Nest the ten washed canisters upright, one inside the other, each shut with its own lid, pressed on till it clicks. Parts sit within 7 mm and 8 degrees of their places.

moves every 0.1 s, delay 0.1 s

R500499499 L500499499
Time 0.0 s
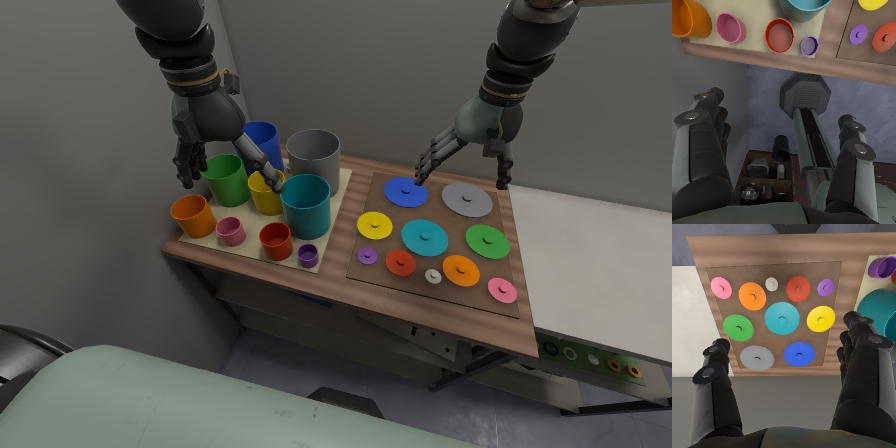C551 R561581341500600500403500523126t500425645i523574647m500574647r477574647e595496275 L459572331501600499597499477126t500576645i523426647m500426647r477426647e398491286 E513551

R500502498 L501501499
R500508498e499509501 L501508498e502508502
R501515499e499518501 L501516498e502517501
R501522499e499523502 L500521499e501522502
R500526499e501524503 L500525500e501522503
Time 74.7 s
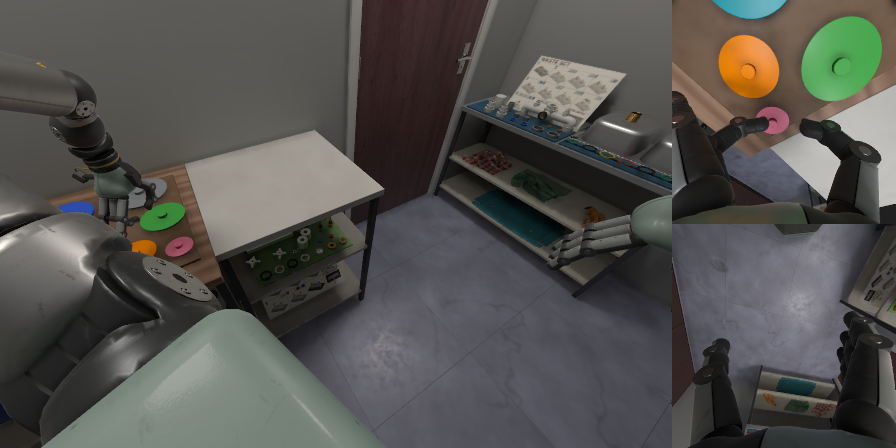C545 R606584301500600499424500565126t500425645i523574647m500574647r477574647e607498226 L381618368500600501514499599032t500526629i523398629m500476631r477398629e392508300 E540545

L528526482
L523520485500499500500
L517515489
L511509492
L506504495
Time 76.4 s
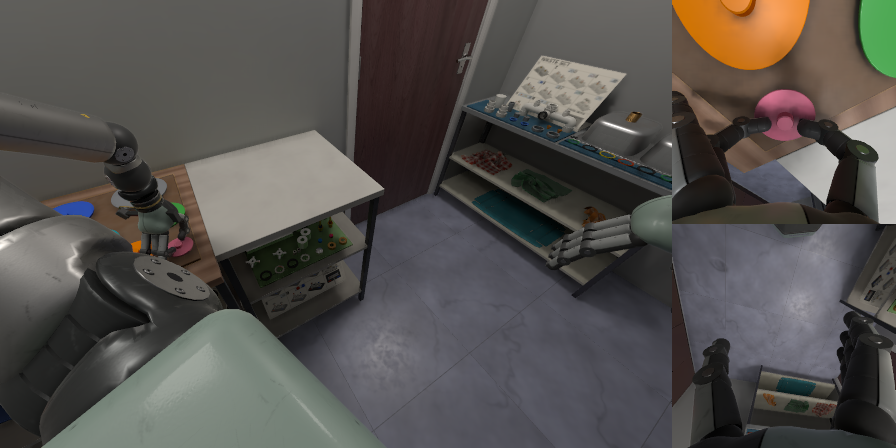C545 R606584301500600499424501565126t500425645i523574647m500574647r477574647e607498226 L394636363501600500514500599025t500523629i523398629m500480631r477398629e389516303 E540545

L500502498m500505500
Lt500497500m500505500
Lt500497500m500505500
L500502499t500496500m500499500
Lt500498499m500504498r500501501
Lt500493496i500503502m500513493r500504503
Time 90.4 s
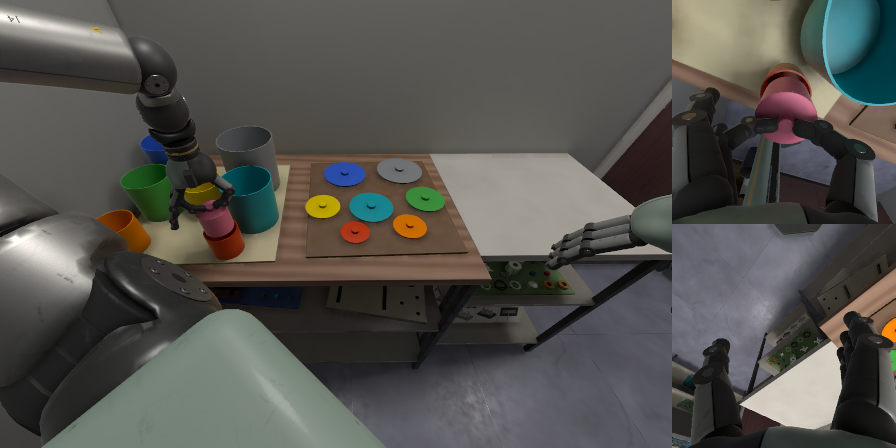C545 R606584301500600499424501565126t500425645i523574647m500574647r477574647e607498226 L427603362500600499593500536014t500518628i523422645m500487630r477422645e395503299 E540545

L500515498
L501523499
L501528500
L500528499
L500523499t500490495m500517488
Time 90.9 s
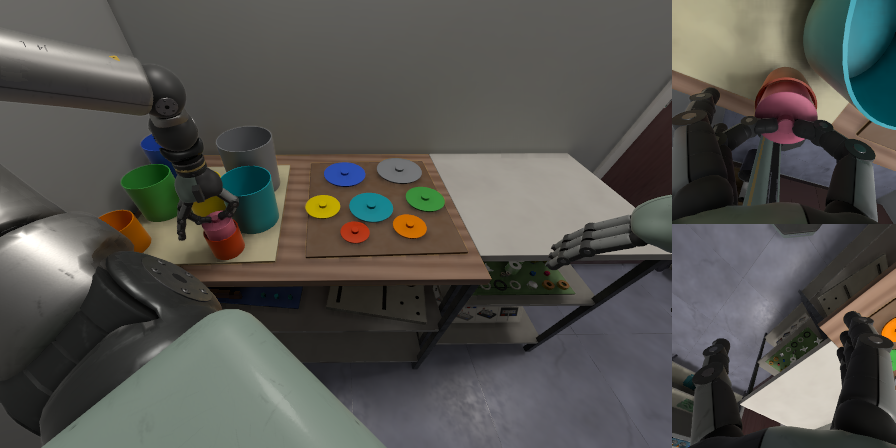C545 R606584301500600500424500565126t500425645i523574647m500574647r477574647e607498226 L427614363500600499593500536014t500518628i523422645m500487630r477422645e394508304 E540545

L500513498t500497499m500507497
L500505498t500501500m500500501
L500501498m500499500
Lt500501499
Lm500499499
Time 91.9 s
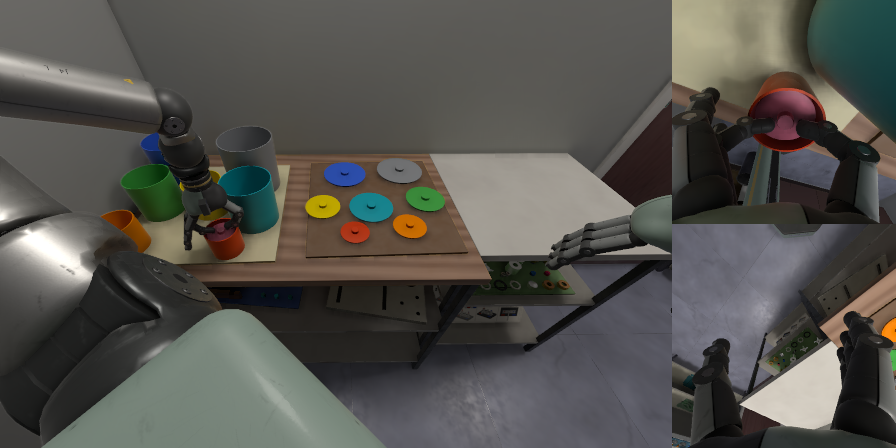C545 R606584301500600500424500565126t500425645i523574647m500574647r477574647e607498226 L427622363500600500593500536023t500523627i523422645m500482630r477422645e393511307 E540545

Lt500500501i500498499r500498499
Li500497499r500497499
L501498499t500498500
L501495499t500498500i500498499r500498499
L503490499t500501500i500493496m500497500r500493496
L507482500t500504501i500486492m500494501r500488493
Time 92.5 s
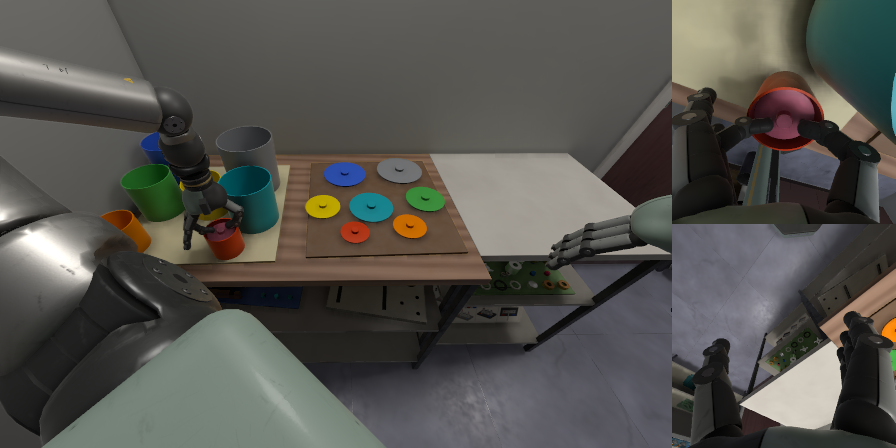C545 R606584301500600499424501565126t500425645i523574647m500574647r477574647e607498226 L427621363500600500593500536024t500523628i523419644m500481630r477419644e394511307 E540545

L512476500t500504501i500486492r500486492
L521472501500501500500i500487491r500487491
L529472503i500492494m500498500r500490492
L537477505500501500500r500492494
L542485505500502500500i500496496
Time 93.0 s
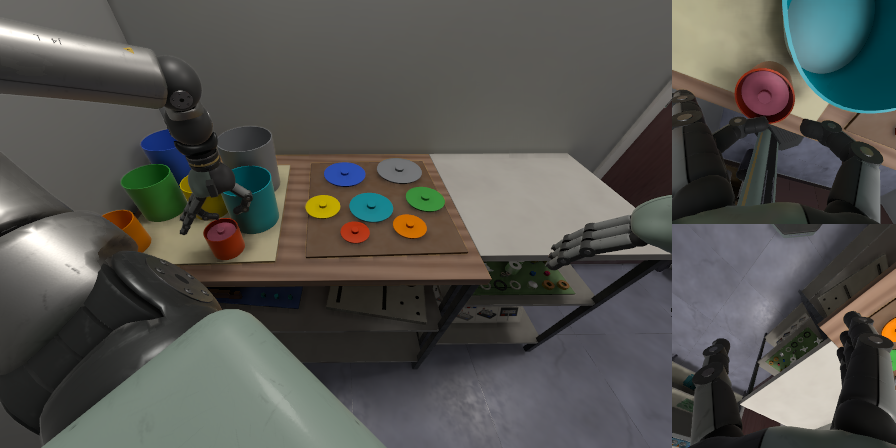C545 R606584301500600500424501565126t500425645i523574647m500574647r477574647e607498226 L436609364500600500594500535033t500527629i523402633m500476631r477403634e396507307 E540545

L546493506i500497497
L549499506500501499500r500499499
L550504506500502499500
L549506507e535495529
L548510506501502499500
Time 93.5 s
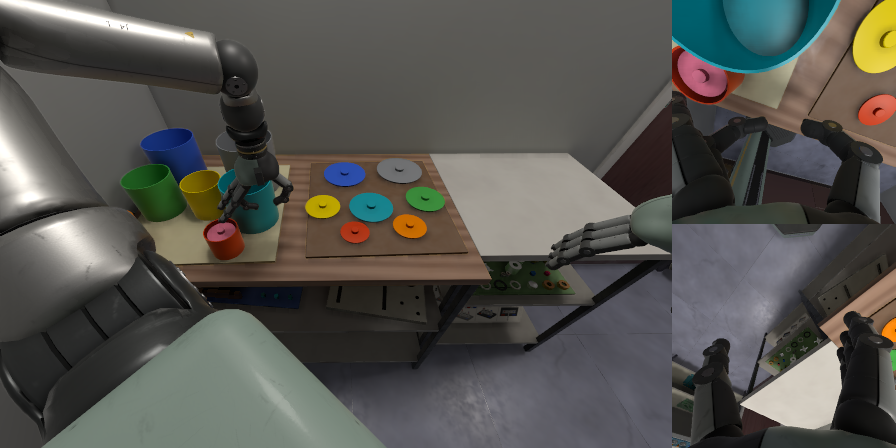C545 R606584300500600499424501565126t500425645i523574647m500574647r477574647e607498226 L465606368500600499595501532035t500527629i523398629m500475631r477399631e412507325 E540545

L547513506
L547517506500502499500
L546519506
L545520506501501499500
L545520506501502499500
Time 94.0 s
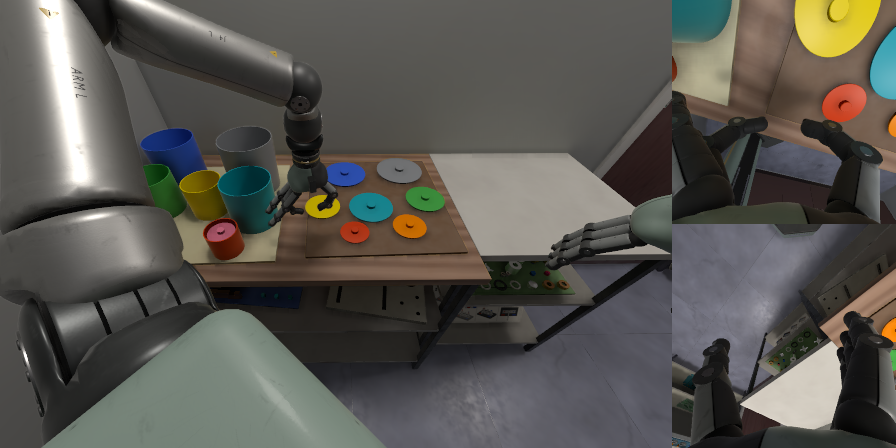C545 R606584300500600500424501565126t500425645i523574647m500574647r477574647e606498226 L488615372500600499596501529035t500527629i523398629m500475631r477399631e431506336 E540545

L544519505e541516520
L542518505501502499500e537519518
L536516505
L529512504e528512509
L520508501e517514508
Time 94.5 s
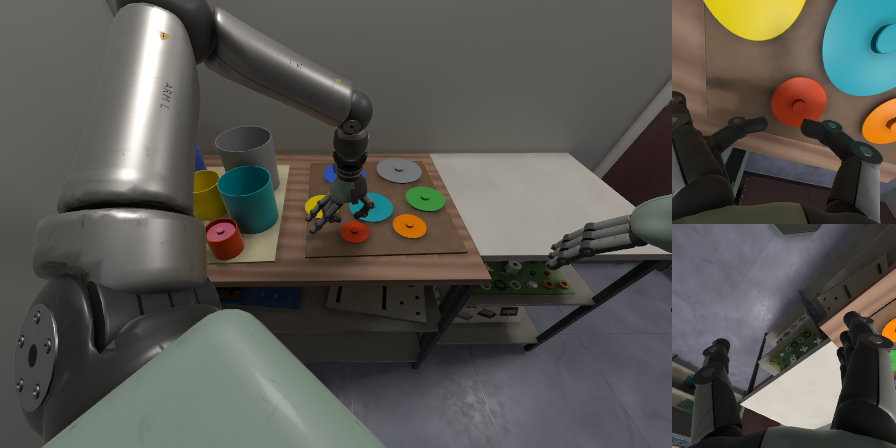C545 R606584300500600499424501565126t500425645i523574647m500574647r477574647e606498226 L511626375500600499596500527035t500527629i523398629m500475631r477399631e453513345 E540545

L511504500e509511506
L504501500500501499500e504506503
hold
hold
hold
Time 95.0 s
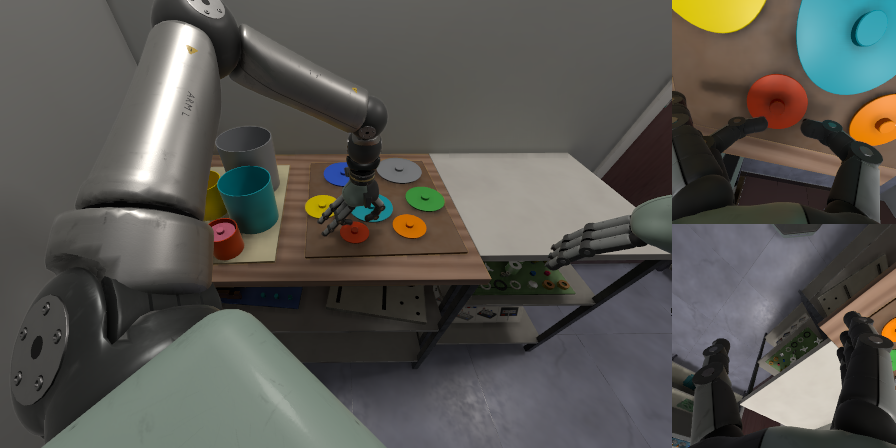C545 R605584300500600500424500565126t500425645i523574647m500574647r477574647e606498226 L517629376501600499597499526035t500527629i523398629m500475631r477399631e457517348 E540545

hold
hold
hold
L499499499
L498499499
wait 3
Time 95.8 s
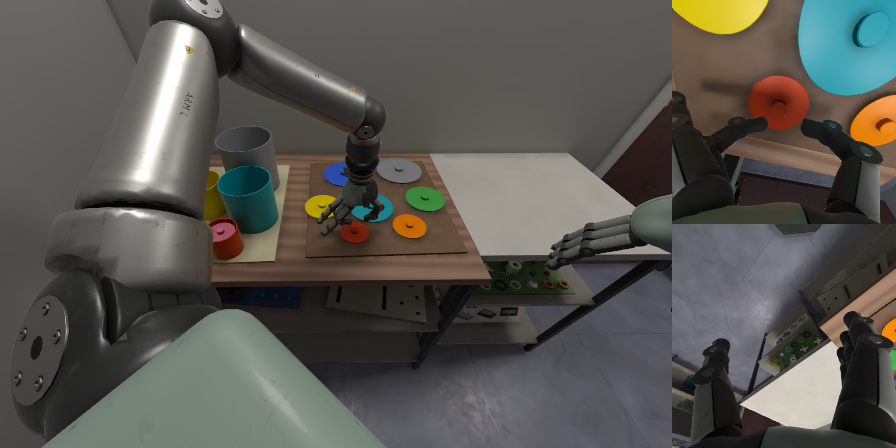C545 R606584300500600500424500565126t500425645i523574647m500574647r477574647e606498226 L517629376501600499597499526035t500527629i523398629m500475631r477399631e456517348 E540545

L499502499
L497506498
L495512497
L495515497t500498500m500502500
L496515498t500495500m500505500
L498513498t500495500
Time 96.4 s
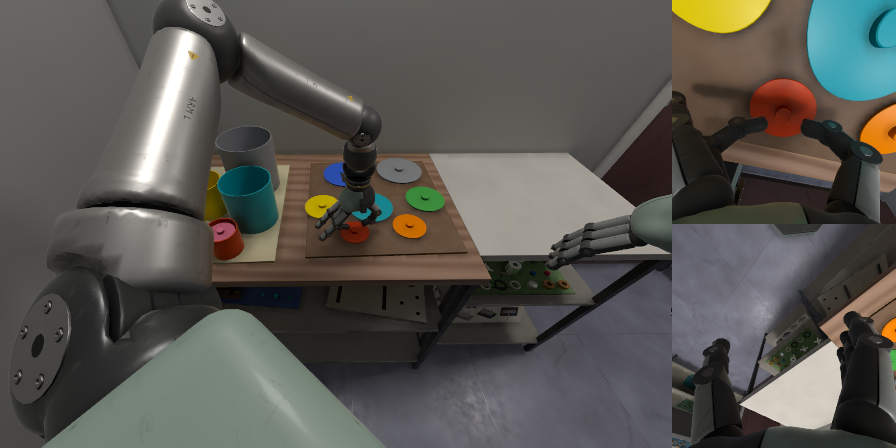C545 R606584300500600500424500565126t500425645i523574647m500574647r477574647e606498226 L515634375501600499597499526034t500527629i523398629m500475631r477399631e456519349 E540545

L499509499t500496500m500505500
L500505499t500497500m500505500
Lm500504500
Lt500498501m500504501
L499502499t500497501m500504501
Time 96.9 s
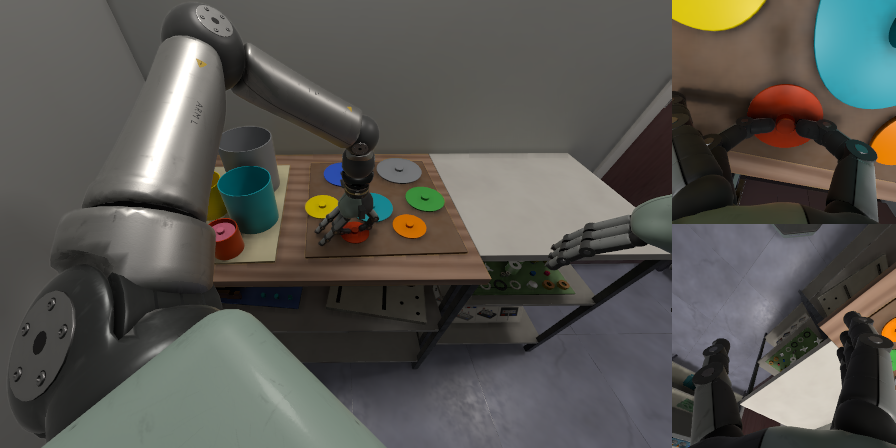C545 R606583300500600500424500565126t500425645i523574647m500574647r477574647e606498226 L515638376501600500597499526021t500522628i523398629m500483630r477399631e457521350 E540545

Lt500496501m500504501
Lt500501500m500500501
L499502499500500501500t500496497i500502502m500508496r500500499
Lt500490494i500506505m500516490r500503502
L499502499t500486492m500522486r500506505
Li500506505m500520488r500506505
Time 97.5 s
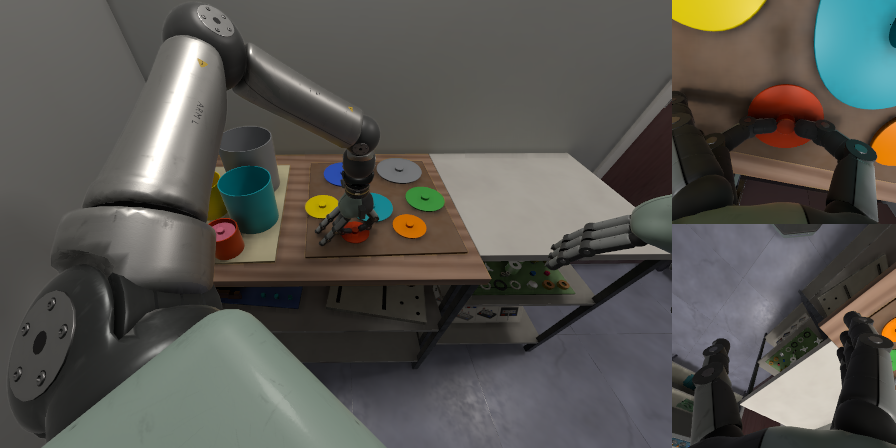C545 R606584300500600500424500565126t500425645i523574647m500574647r477574647e606498226 L515638376501600500597499526016t500520628i523399631m500486629r477402633e457521350 E540545

Lt500486494i500506505m500521488r500504503
Li500507505r500504502
Li500507505r500503502
Li500507504m500522487r500504502
Li500507504r500507504
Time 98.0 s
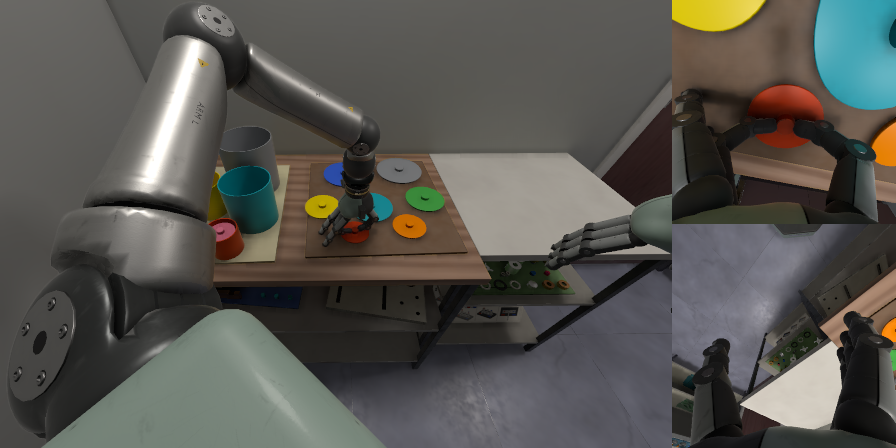C545 R606584300500600500424500565126t500425645i523574647m500574647r477574647e606498226 L515638376501600500597500526016t500519628i523409638m500486629r477409638e458521350 E540545

hold
L499501498i500507504r500507504
L498497498
L495492498
L489486497i500506503m500522485r500506503
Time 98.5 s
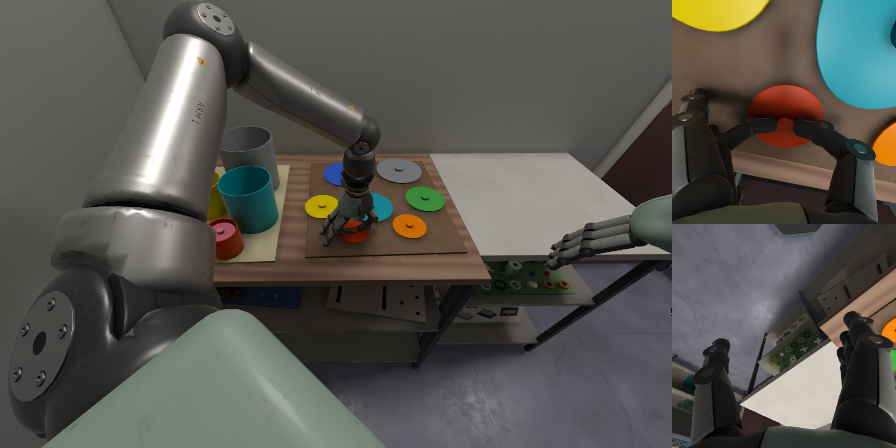C545 R606584300500600500424500565126t500425645i523574647m500574647r477574647e606498226 L514637375500600499597500526015t500519628i523415642m500486630r477415642e458521349 E540545

L482480495
L474475493
L467473491i500503501r500503501e462491490
L461472490e456494488
L458473491
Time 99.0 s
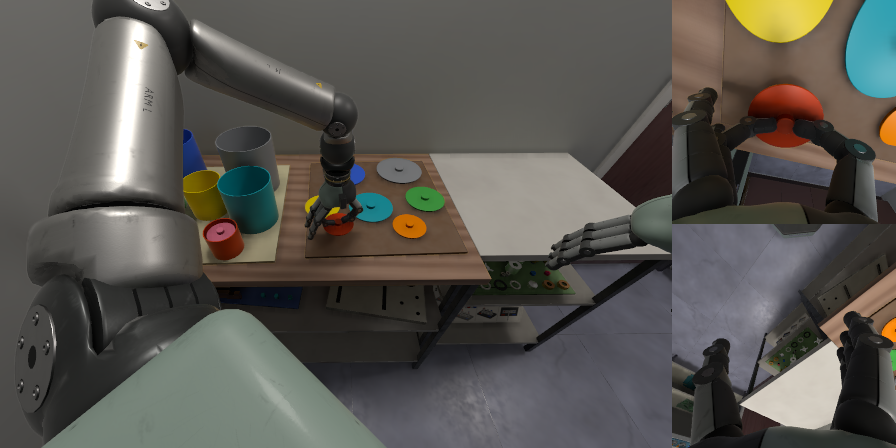C545 R605584300500600500424500565126t500425645i523574647m500574647r477574647e606498226 L501625372501600500597499526015t500518628i523421644m500486630r477421644e442516345 E540545

L458473491
L458473490
L458472490e460499477
L458473490e469489472
L458473490e476477466
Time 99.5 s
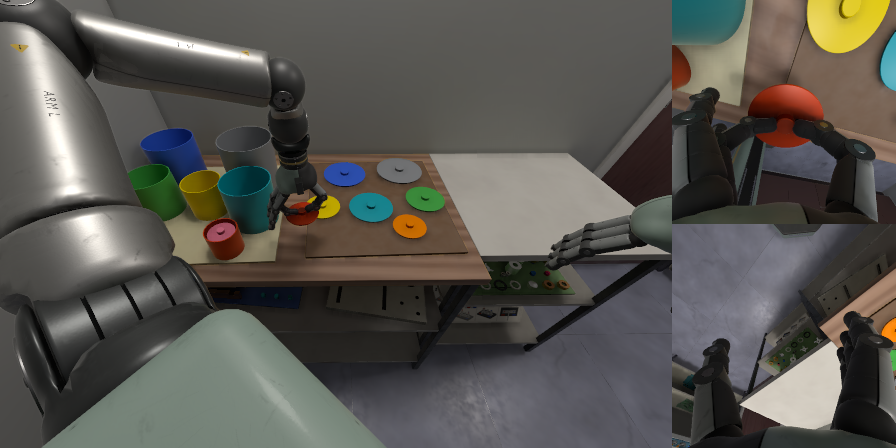C545 R606584300500600499424500565126t500425645i523574647m500574647r477574647e607498226 L478611368502600500597498526015t500518628i523422645m500486630r477422645e417515334 E540545

L457473490500499501500e478477464
L456474490e480478463
L455477489e483479461
L454482490e484486464
L454489490e483494468
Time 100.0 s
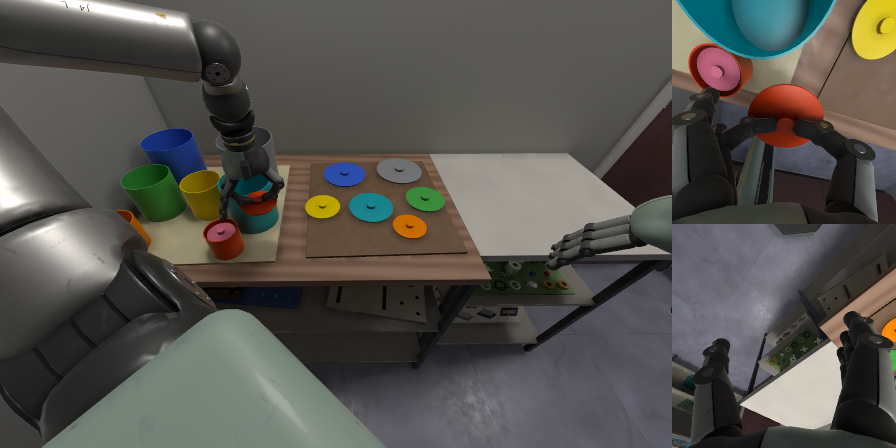C545 R606584301500600500424500565126t500425645i523574647m500574647r477574647e607498226 L453598363501600500596499526015t500518628i523422645m500486630r477422645e403505314 E540545

L457500490e485499474
L461510490499500500500
L468521492
L476528494
L485530496
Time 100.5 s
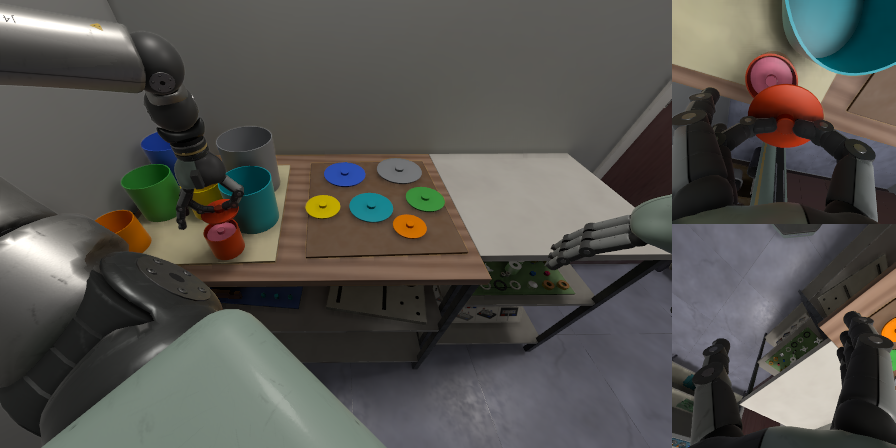C545 R606584301500600500424500565126t500425645i523574647m500574647r477574647e607498226 L433603359502600499596499526015t500518628i523422645m500486630r477422645e394505299 E540545

L492527497
L497519497
L498512498
hold
hold
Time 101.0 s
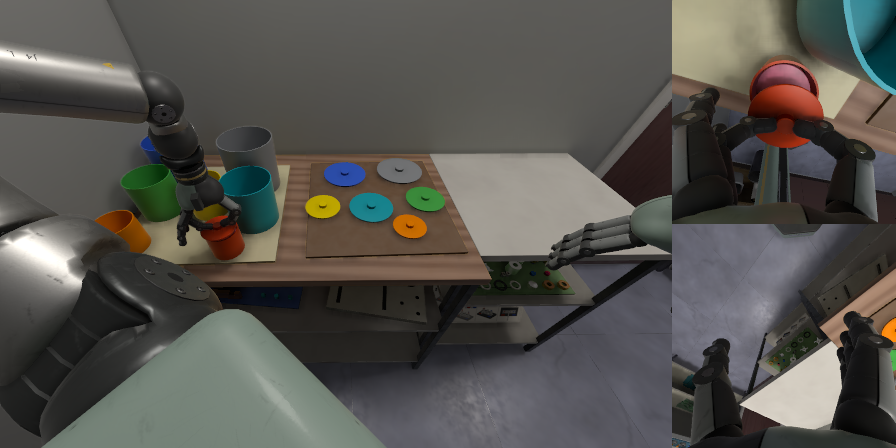C545 R606584301500600500424500565126t500425645i523574647m500574647r477574647e607498226 L429615358501600499596499526015t500518628i523422645m500486630r477422645e392509301 E540545

L500499499
hold
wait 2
L499500502
L497501505
L496504508
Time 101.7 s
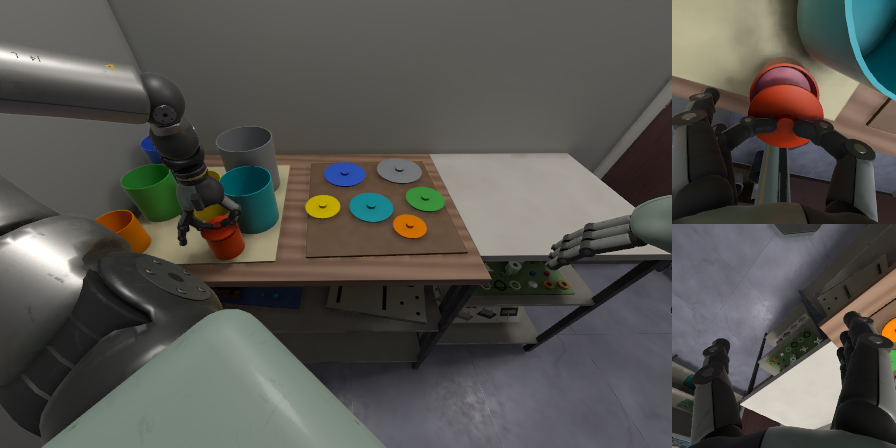C545 R606584301500600500424500565126t500425645i523574647m500574647r477574647e607498226 L428615360501600499596499526015t500518628i523422645m500486630r477422645e392510302 E540545

L496507509m500523484r500501500
L497509506
L499508501
L500505499
L501503498
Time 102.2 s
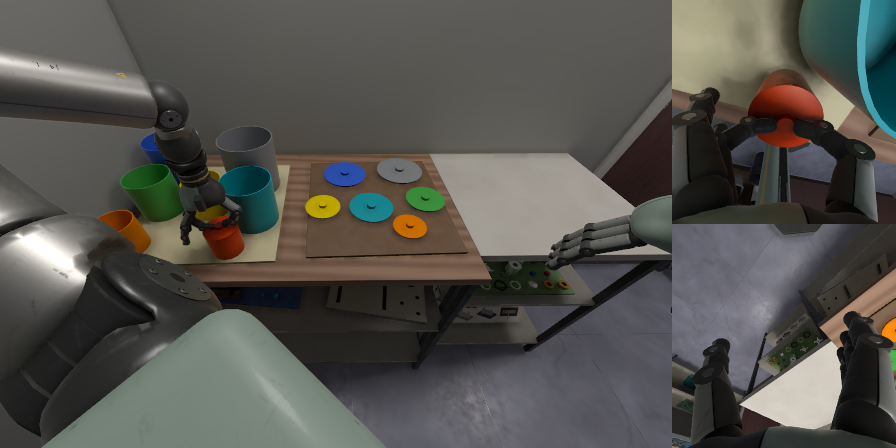C545 R606584300500600499424501565126t500425645i523574647m500574647r477574647e607498226 L427619363501600499596499526015t500519628i523422645m500486630r477423645e392512305 E540545

hold
hold
hold
L500503499
L500505499
L500509499
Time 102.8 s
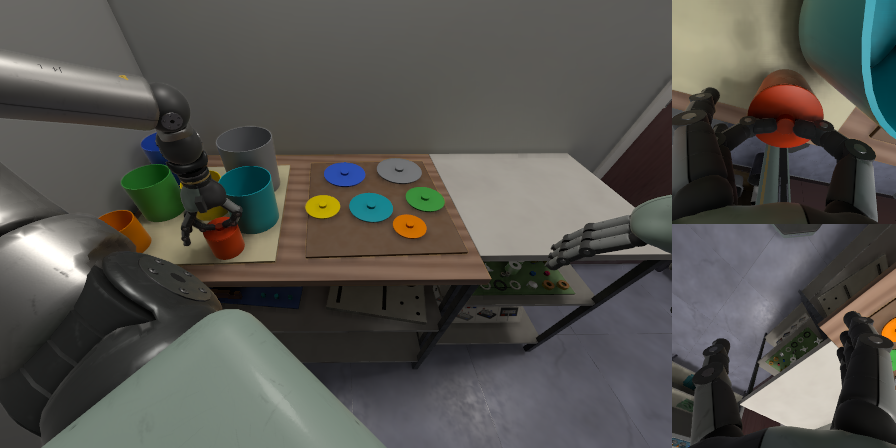C545 R606584301500600500424500565126t500425645i523574647m500574647r477574647e606498227 L427620363501600500596499526015t500519628i523422645m500486630r477423645e392513306 E540545

L500513498500500500500
L500516498m500522487
L500519498
L500520498
L499521498
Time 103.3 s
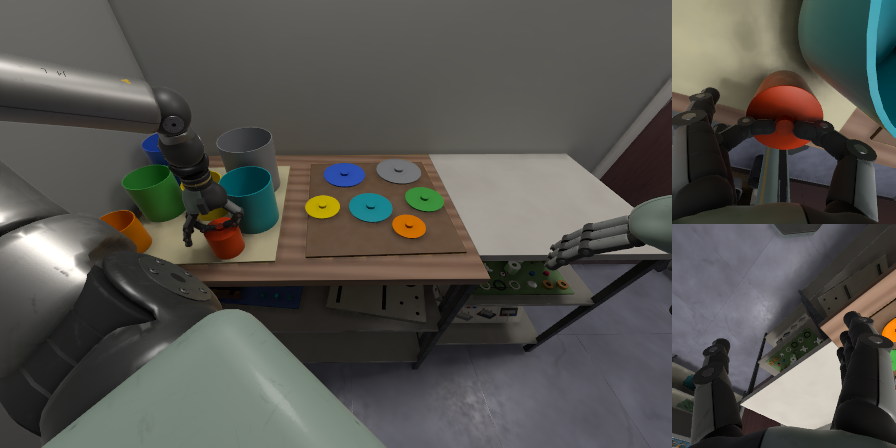C545 R606584301500600500424500565126t500425645i523574647m500574647r477574647e606498228 L427621365500600501596499527016t500518626i523422645m500484627r477423645e391514308 E540545

L499521498
L499521498
Lt500488496m500523490
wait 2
L498507498
L497494498499499500500
L496486499499496500500
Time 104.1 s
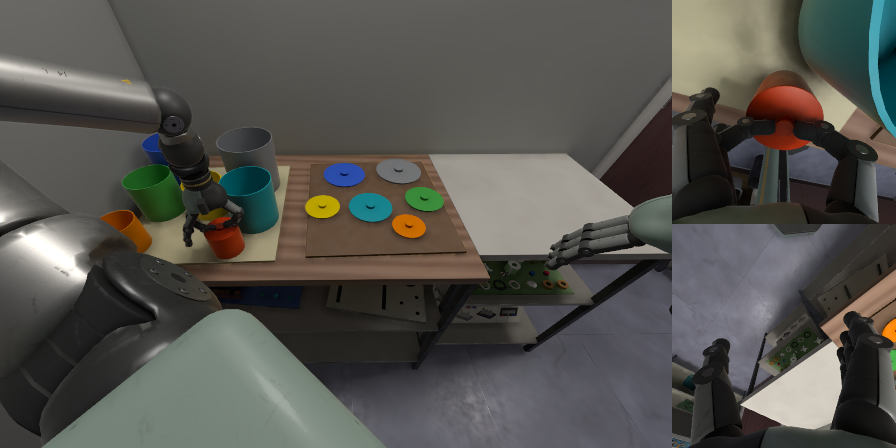C545 R606584301500600500424500565126t500425645i523574647m500574647r477574647e606498228 L426621364501600501596499527016t500519626i523422645m500485627r477423645e392513308 E540545

L494481499500493500500
L491476498501490500500t500486493m500522486
L488476498500488500500
L485478499500485500500
L483481501500483500500
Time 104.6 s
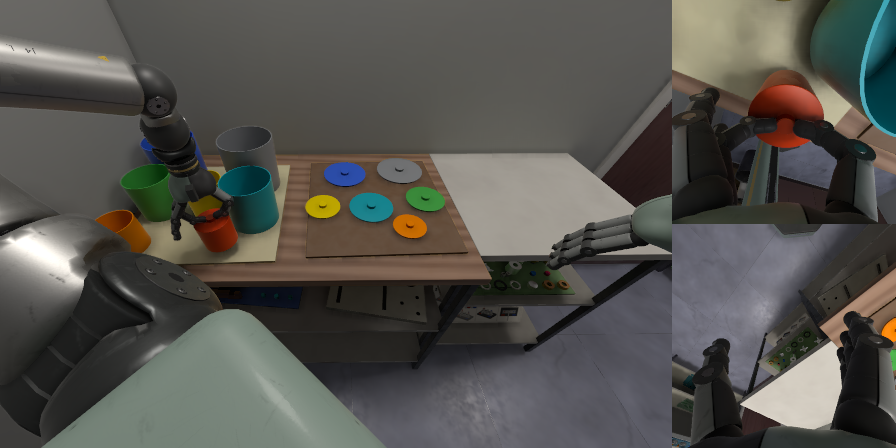C545 R606583300500600500424500565126t500425645i523574647m500574647r477574647e607498226 L423611363500600500591500541015t500519628i523422645m500486630r477423645e392509301 E540545

L481484501500483500500
L482488501500483500500
L482489500500482500500
L482490500500482500500
L482491500500482500500
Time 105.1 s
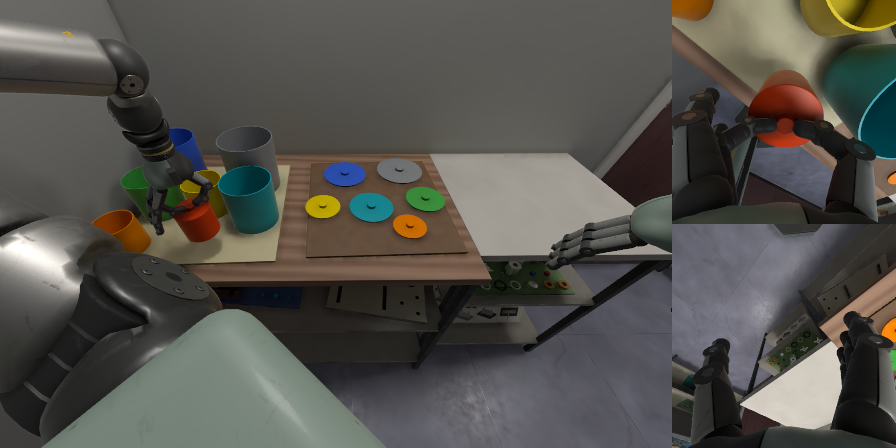C545 R606584301500600499424501565126t500425645i523574647m500574647r477574647e607498226 L413604364501600500573499568015t500518628i523422645m500486630r477423645e392506296 E540545

L482491500500482500500
L482491500500482501500
L482490500500482501500
L482490501500482500500
L482490501501483500500
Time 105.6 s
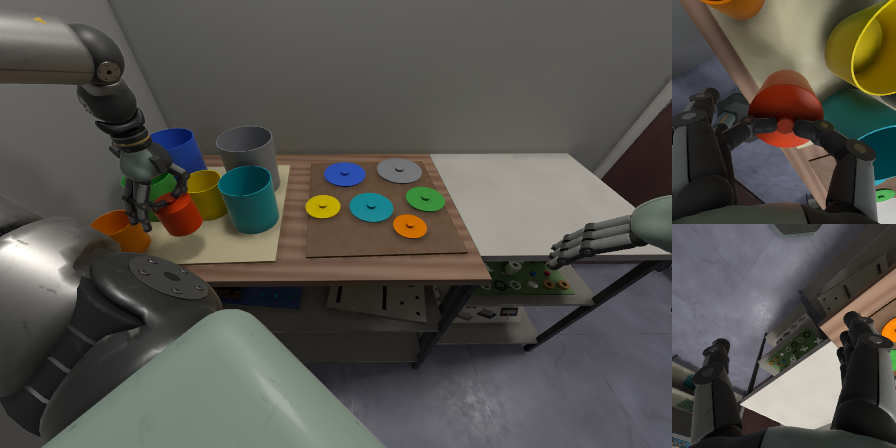C545 R606584301500600500424500565126t500425645i523574647m500574647r477574647e607498226 L403599365500600500545500589015t500518628i523422645m500486630r477423645e391506293 E540545

L481491500500482500500
L481491499500482500500
L482491500500482501500
L482490500500482501500e506493502
L483490501500483500500e506493502
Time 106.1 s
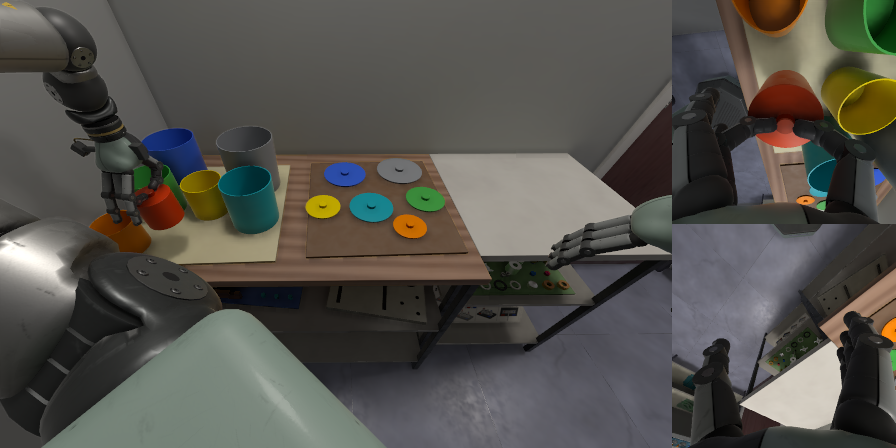C545 R606584301500600500424500565126t500425645i523574647m500574647r477574647e607498226 L392595366500600500512500599015t500518628i523422645m500486630r477423645e391506292 E540545

L482490500500483500500m500522484e502498503
L482492500500482500500e500501503
L481494500500482500500e501501504
L482495500500482501500e504498505
L482495500500482501500e505496505
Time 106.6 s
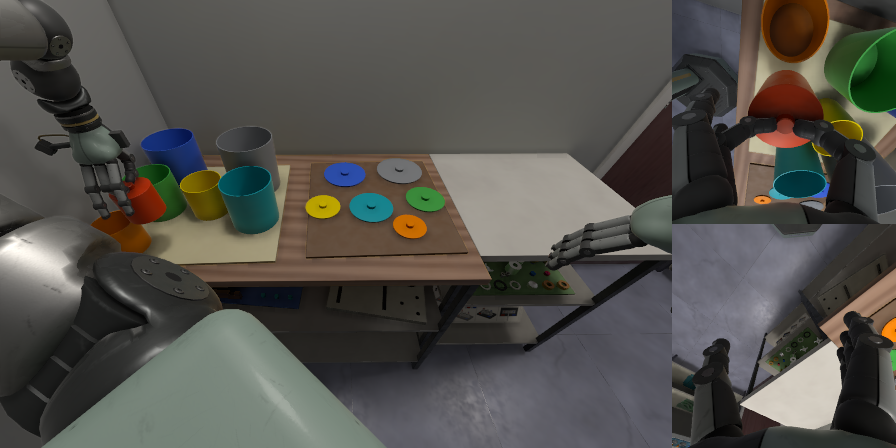C545 R606584301500600500424500565126t500425645i523574647m500574647r477574647e607498226 L382591367501600500479500598015t500518628i523422645m500486630r477423645e392504293 E540545

L482497501501482500500e503499506
L482499500501482500500
L482501500500482501500
L482502500500483501500
L482504500500482500500e499505509
